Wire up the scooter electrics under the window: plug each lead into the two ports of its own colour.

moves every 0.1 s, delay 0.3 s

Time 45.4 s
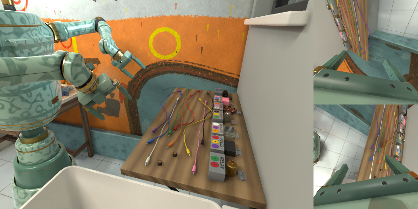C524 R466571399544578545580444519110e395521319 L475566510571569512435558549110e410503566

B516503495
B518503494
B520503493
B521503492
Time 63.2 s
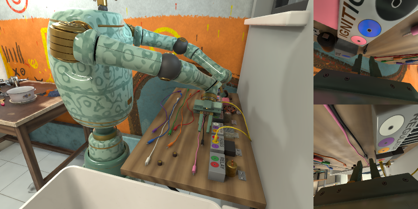C524 R549601408476567429595500468021e510535405 L586601530494567574400500493021e535530523

R495505482500497499500 L499505516
R495507483500497500500 L499508515501499500500
R497510491 L499510509
R500510497 L500510503
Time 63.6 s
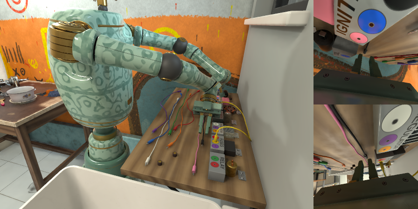C524 R548602405477567429595500469014e511534401 L586602533494567574400500492021e534530525

R501506499 L500508501
R502502499 L500506500
R502500499 L499504499
R501501500 L499502500
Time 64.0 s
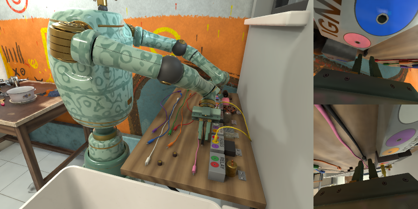C524 R547606400479567429596500472014e511536396 L586606538494567574400500491021e533533526

R500503500
R500503500
R500503500
hold
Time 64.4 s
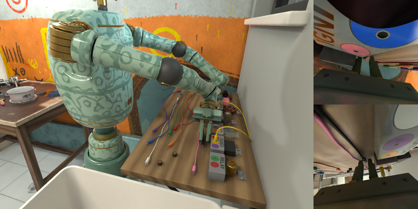C524 R548607400479567429596500472014e510537397 L586607538494566574400500492021e533535525

hold
R500501500500500500485 L499501500499500500479
hold
L501501500
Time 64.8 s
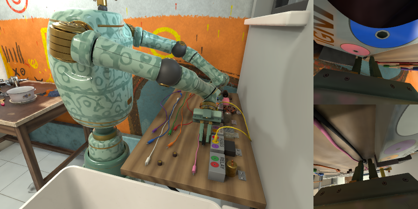C524 R548608400479567428596500472014e510538398 L586607538494566574400500492021e533535524

hold
R500500500 L500499500
R500490500 L500490500e503489503
R501478501501501499500 L501478500499499499500
